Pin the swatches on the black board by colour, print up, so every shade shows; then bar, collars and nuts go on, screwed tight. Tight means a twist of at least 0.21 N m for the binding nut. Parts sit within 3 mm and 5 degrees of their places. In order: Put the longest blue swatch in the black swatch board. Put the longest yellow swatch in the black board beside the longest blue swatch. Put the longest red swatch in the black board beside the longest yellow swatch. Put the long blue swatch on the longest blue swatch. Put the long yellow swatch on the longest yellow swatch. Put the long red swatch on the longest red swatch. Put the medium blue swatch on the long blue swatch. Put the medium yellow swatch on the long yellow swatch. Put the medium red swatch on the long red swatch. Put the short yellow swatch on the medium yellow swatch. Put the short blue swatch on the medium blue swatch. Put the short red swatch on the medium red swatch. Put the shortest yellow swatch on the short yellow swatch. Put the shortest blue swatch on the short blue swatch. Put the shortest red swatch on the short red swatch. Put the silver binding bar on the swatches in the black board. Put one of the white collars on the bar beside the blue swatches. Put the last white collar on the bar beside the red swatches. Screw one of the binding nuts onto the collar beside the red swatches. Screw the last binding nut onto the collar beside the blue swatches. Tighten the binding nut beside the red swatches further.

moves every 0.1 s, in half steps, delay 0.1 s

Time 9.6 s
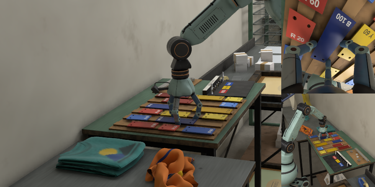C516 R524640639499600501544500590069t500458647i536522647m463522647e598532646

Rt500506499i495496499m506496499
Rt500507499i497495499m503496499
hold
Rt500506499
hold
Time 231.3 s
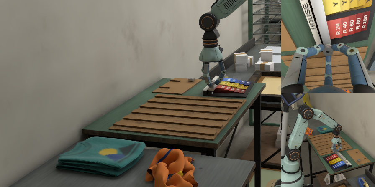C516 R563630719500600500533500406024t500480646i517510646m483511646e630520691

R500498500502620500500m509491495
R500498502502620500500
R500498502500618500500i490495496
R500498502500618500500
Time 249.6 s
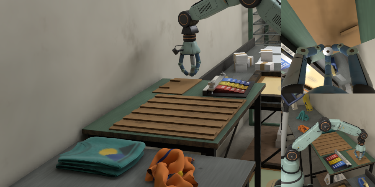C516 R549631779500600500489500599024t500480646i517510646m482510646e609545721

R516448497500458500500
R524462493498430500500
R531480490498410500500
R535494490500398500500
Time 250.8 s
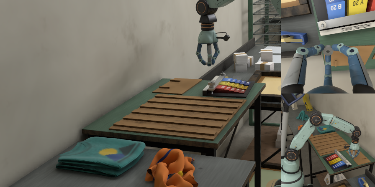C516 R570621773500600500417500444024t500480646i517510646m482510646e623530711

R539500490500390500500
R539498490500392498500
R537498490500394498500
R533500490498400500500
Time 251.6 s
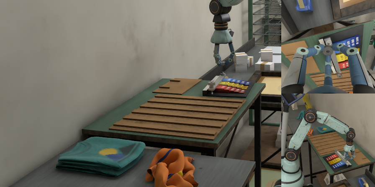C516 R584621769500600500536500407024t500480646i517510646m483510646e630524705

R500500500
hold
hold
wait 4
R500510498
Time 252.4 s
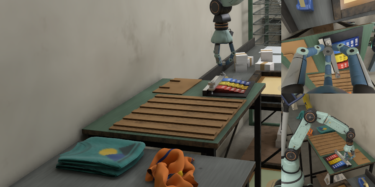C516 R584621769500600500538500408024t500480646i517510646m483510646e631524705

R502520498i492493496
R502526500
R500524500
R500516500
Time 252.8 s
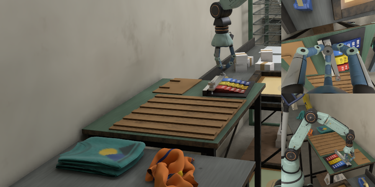C516 R584625769500600500538500408024t500480646i518509646m483510646e630524706

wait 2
R500500500
hold
R500504500i490495496
R500508500
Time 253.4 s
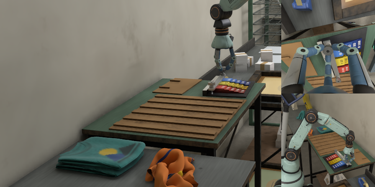C516 R584627769500600500538500408024t500480646i518509646m483510646e629525706

R500508500
R500506500
R500504500
R500504500
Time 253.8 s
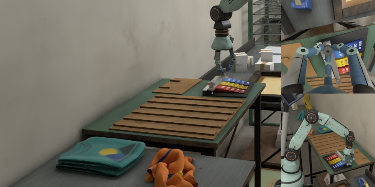C516 R584628769500600500538500408024t500480646i517510646m483510646e629525707

hold
hold
Ri492493495m509494495
hold
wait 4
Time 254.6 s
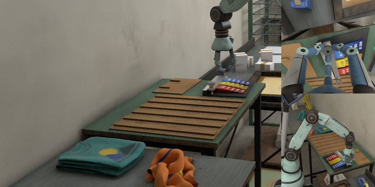C516 R584629769500600500538500408024t500480646i517510646m482510646e629525707

hold
R500500500500526500500
R500500500500558500500
R500498502500586500500
R500498502502606498500
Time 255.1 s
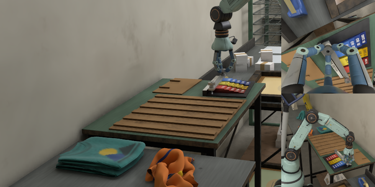C516 R584629769500600500510500400024t500480646i517509646m483510646e629525707

R500500502502616498500
R500500500500618500500
R500500500500618500500
R502500500500618500500
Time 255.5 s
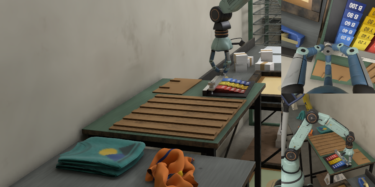C516 R584629769500600500430500429024t500480646i518509646m483511646e629525707

R502498500502616500500
R500498500502618500500i490495496m508493496
R500500500500618500500
R500500500500618500500
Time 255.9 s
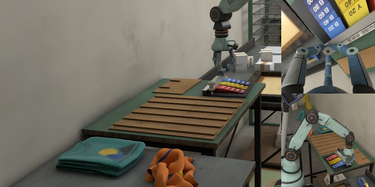C516 R584629769500600501401500511024t500480646i518509646m483510646e629525707

R500500500500618500500
R500500500500616500500
R500500500500616500500
R500500500502618500500
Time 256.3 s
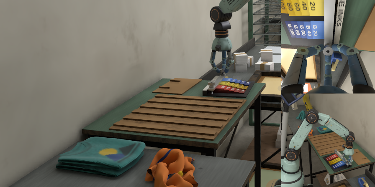C516 R584629769500600500445500584024t500480646i517509646m483510646e628525707

R500500500502618500500
R500500500500616500500
R500500500500620500500
R500500500502618500500
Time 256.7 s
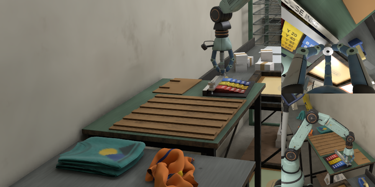C516 R584629769500600500521500598024t500480646i517510646m482510646e628525707

R500500500502618500500
R500500500500616500500
R498500500500616500500
R498500500502618498500
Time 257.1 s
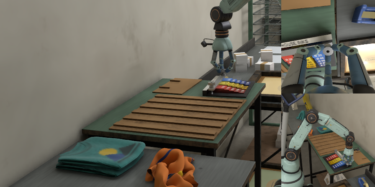C516 R584629769500600500594500535024t500480646i517510646m482510646e629525707

R500500500502618498500
R500500500500614500500
R500500500500594500500
R500500500500568500500
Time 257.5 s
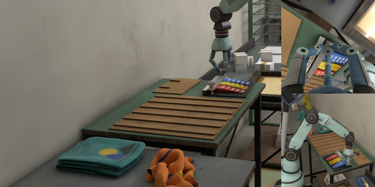C516 R584629769500600500592500460024t500480646i517510646m482510646e629525707

R500500500502538500500
hold
hold
hold
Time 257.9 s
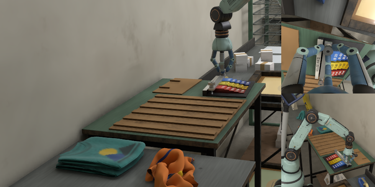C516 R584629769500600501574501432024t500480646i517510646m482510646e629525707

R500500502498498500500t500506497i493495496m507495496
R500500502498492500500t500502499i497498499m503498499
R500500500500470500500t500499500i501500500m499500500
R500500500500444500500t500497500i503501500m498501500
R498500500500416500500t500496500i504501500m497503500
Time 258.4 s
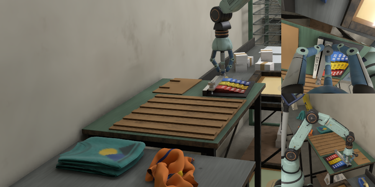C516 R584629769500600500581500441026t500479646i517511646m481510646e629525707

R498500500500394500500i503501500m497502500
R500500500498384500500t500498500i503501500m498501500
R502500500498384500500t500499500i502501500
R500500500498382500500t500499500m499501500
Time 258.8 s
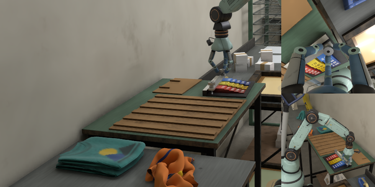C516 R584629769500600500599500511033t500475646i521512646m478512646e628525707

R500500500500382502500i501501500
R500500500500382502500
R500500500498384500500
R500500500498384500500
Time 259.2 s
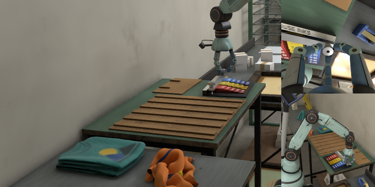C516 R584629769500600501553499585036t500474646i523513646m477513646e629525707

R500500500500382500500
R500500500500382500500
R500500500498384500500
R500500500498384500500
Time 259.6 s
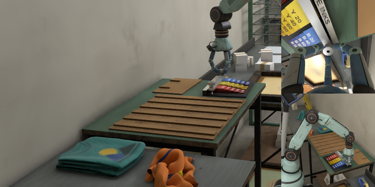C516 R584629769500600501467499594036t500474646i523513646m477513646e629525707

R500500500500382500500
R500500500500382500500
R500500500498384500500
R500500500498382500500
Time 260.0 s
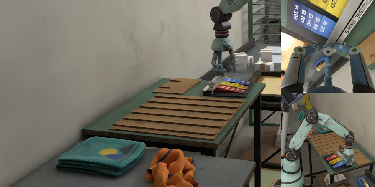C516 R584629769500600501406500533036t500474646i523513646m477513646e629525707

R500500500500384500500
R500500500500382500500
R500500500498382500500
R500500500498382500500
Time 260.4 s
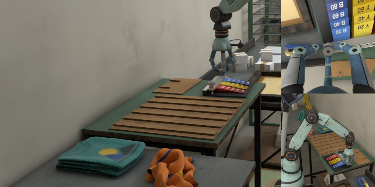C516 R584629769500600501415500447036t500474646i523513646m477513646e628525707

R500500500500382500500
R500500500500382500500
R500500500500388500500
R500500500498410502500
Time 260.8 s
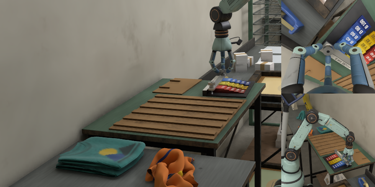C516 R584629769501600500488501401036t500474646i523513646m477513646e628525707

R500500500498436500500
R500500500500466500500
hold
hold
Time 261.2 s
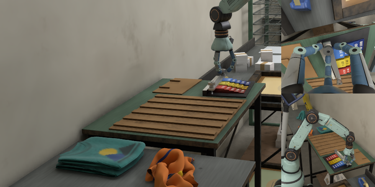C516 R584629769500600500538500408036t500474646i523513646m477513646e628525707

R500500500500500500500
hold
Rt500504500i496498500m504498500
R500500500500502500500m508495500
R500500500500504500500t500504500i496498500m503498500
R500500500500504500500t500504500i496497500m504498500
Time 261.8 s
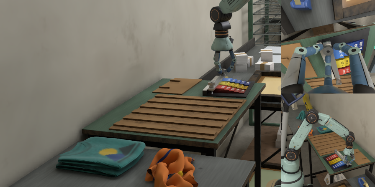C516 R584629769500600500538500407030t500477646i520512647m480511646e628525707

R500500502500506500500t500504500i496497500m499500500
R500500502500516500500t500501500i497498499m503498499
R500500500500528500500t500504498i493496496m508495496
R500500500500552500500t500507496i489494494m512492494
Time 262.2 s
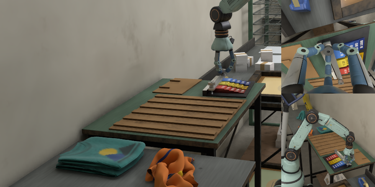C516 R584629769500600500531500405026t500480647i519511647m482511647e628525707

R500500500502576500500
R500500500502598500500t500504498i492498497m507494497
R500498500500610500500t500504498i491498496m508494496
R500498502500618500500t500506498i490497496m509493496
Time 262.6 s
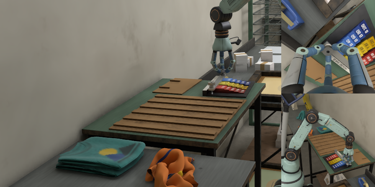C516 R584630769500600501478501402024t500480646i518509646m483510646e629525707

R500500502502618498500t500507497i489497495m510493495
R500500502502618498500i489496495
R500498502500618500500
R500498502500616500500
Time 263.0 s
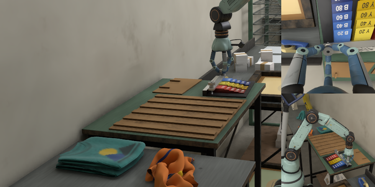C516 R584630769501600501410501456024t500480646i518510646m483511646e628525707

R500500500502618500500m510492495
R500500500502618500500
R500498502500618500500
R500498502500618500500
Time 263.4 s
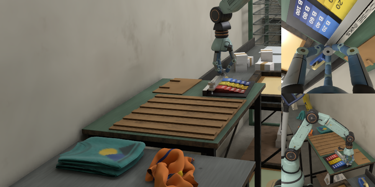C516 R584630769500600501410500543024t500480646i518510646m483510646e628525707

R502500500502616500500
R502500500502618500500
R500498500500618500500
R500498500500620500500
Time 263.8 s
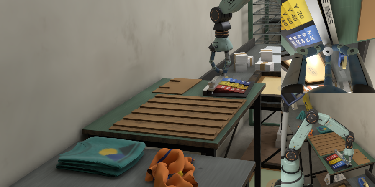C516 R584630769500600501466499594023t500480646i517511646m484510646e628525707

R500500500500620500500i491496496m508492495
R500500498502618500500
R500498500502618500500
R500500500500618500500
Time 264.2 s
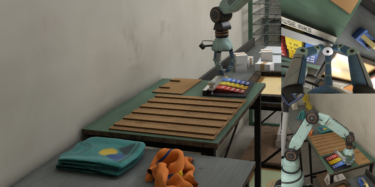C516 R584630769500600500562500579023t500479646i516511646m483510646e628525707

R500500500500618500500
R498498500502618500500
R498500500502616498500i493495497m509492495
R498500500500616500500
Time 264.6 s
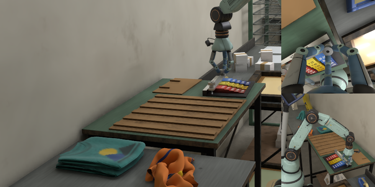C516 R584630769500600500600500501023t500480646i516511646m483510646e629525707

R498500500500610500500
R500498500500568500500i493494496
R500498502500524500500
hold
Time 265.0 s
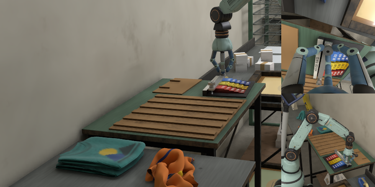C516 R584630769500600500575500434023t500480646i516511646m483510646e628525707

Rt500506498i494494497m508492496
Rt500507497i493494496m509491494
R498500502502498500500t500504498i496497498m505495497
R498500502502496500500t500501500i499500500m501500500
R500498502500482500500t500498500i502501500m498501500
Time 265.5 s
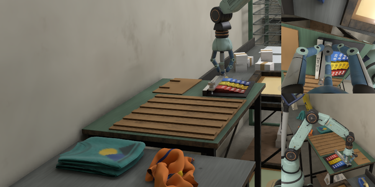C516 R584630769500600500574500432024t500480646i517511646m483510646e628525707

R500500502500456500500t500496500i504502500m497502500
R500500500500428500500
R500500498498402500500t500498500
R500500500498388500500t500499500m498501500
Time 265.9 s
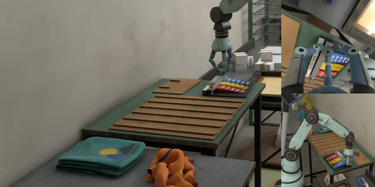C516 R584630769500600501591500459031t500476646i520513646m480512646e628525707

R500500500500386500500t500499500i502500500m498501500
R500500500500384500500
R500500500498382500500
R500500500498382500500t500499500m499500500
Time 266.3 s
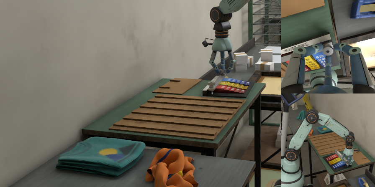C516 R584630769500600501590499543034t500475646i522513646m478513646e628525707

R500500500498382500500
R500500500498382500500
R500500500498384502500
R500500500498382502500
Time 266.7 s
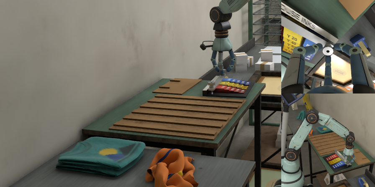C516 R584630769501600500523500597036t500474646i522513646m478513646e628526707

R500500500500380500500
R500500500500382500500
R500500500500384500500
R500500500498384500500
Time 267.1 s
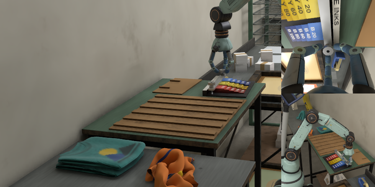C516 R584630769500600500437500578036t500474646i522513646m477513646e628525707

R500500500498384500500
R500500500500382500500
R500500500500382500500
R500500500498384500500
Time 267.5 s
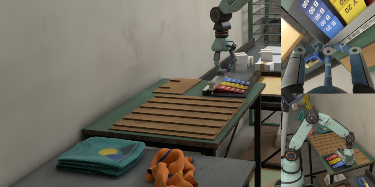C516 R584630769500600501400500500036t500474646i522513646m477513646e628525707

R500500500498382500500
R500500500500382500500
R500500500500382500500
R500500500498382500500
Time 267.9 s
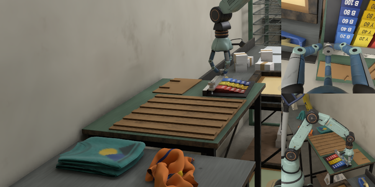C516 R584630769500600500437501422036t500474646i522513646m477513646e628525707

R500500500498384500500
R500500500500398502500
R500500500500422502500
R500500500500452500500
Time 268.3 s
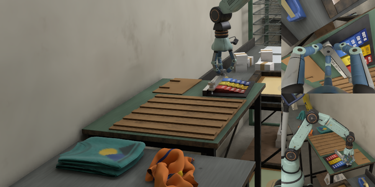C516 R584630769500600500518500402036t500474646i522513646m477513646e628525707

hold
R500500500500496500500
hold
hold
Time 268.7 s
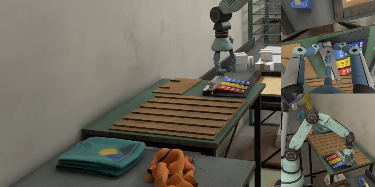C516 R584630769500600500539500408036t500474646i522513646m477513646e628525707

R500500500500502500500t500509500i493495500m504498500
R500500500500504500500
R500500500500504500500t500504500i497498500m504498500
R500500500500506500500t500498500i501500500m504498500
R500500498500516500500m504497500
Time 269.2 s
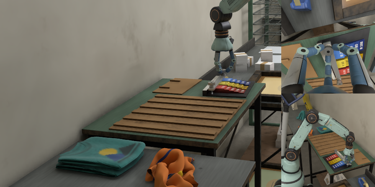C516 R584630769500600500537500407026t500479647i518510647m481511647e628525707

R500500500500528500500t500504499i496498499m502498499
R500500500500552500500t500508498i491495497m506496497
R500502500500576500500t500505499i494497498m504498498
R500500500502598500500t500504498i493497497m505496497
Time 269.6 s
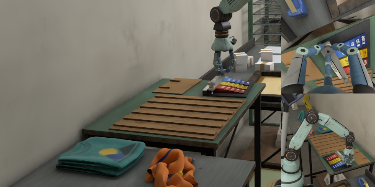C516 R584630769500600500514500401025t500480646i518509646m482511647e628525707

R500500500502612498500t500505498i492497497m506495497
R500500500500618500500t500506498i491497496m507494496
R500500500500618500500t500507497i490497495m509494495
R500500502500616500500t500508497i488496495
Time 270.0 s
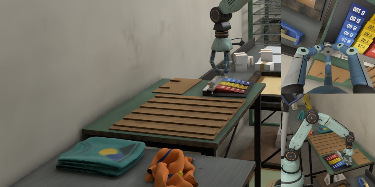C516 R584630769500600500438500422024t500480646i518509646m483511646e628525707

R498500502502616500500m510493495
R498500502502616500500
R500500502500618500500
R500500502500620500500
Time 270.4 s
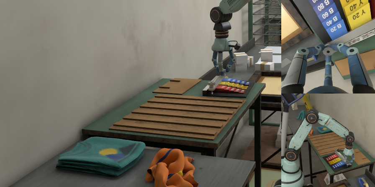C516 R584630769500600501400500499023t500481646i518509646m483511646e628525707

R500500502502616500500
R500500502502618500500i487497495
R500500502500618500500
R500500502500620500500
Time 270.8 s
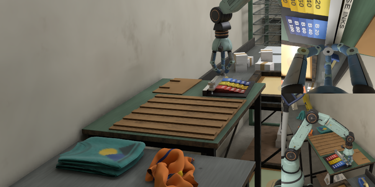C516 R584630769500600501428500570023t500481646i518509646m483511646e628525707

R500500502502618500500
R502500502502616500500
R502500502500618500500
R502500502500618500500
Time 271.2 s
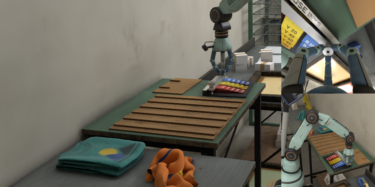C516 R584630769500600501522499598023t500481646i517509646m483510646e628525707

R502500500502618498500
R502500500502616498500
R502500500500616500500
R502500500500616500500
